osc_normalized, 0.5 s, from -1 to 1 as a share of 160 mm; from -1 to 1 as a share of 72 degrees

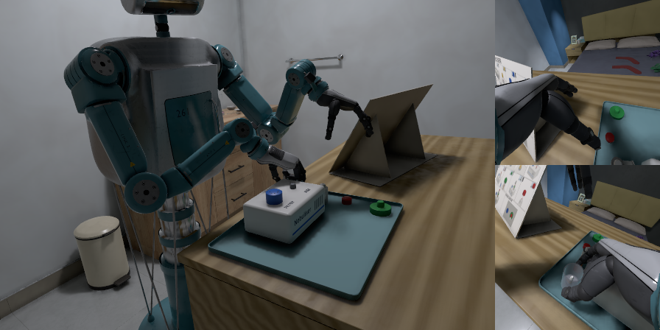R 391 95 57, -6 45 -89, 99 13 0, 35, tips 15 12 124, 15 81 126, 7 44 74. L 535 181 185, 28 -37 -88, -79 -61 0, 96, tips 15 12 123, 21 -106 124, 4 -106 125. Base. Camera 783 -711 406, -53 79 -31, 84 53 -8

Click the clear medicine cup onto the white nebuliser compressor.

[0.000, 0.000, 0.000, 0.000, 0.000, 0.000, 0.47, 0.002, 0.046, 0.000, 0.000, -0.048, -0.005, 0.000, 0.000, 0.000, 0.000, 0.000, 0.000, 0.000, 0.000, 0.000, -1.00, 0.000, 0.000, 0.000, 0.000, 0.000, 0.000, 0.000, 0.000, 0.000, 0.000, 0.000, 0.000]
